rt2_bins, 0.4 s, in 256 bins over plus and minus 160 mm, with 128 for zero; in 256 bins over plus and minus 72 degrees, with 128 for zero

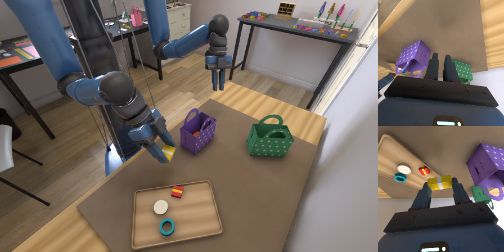R 513 -170 130, 44 19 -88, -38 93 1, 49. L 460 186 160, 31 -27 -91, 65 76 0, 16. Base. Camera 768 -385 552, -45 56 -69, 77 64 2

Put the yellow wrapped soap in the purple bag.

0 121 205 160 124 135 104 125 128 128 128 128 128 128 210 128 128 128
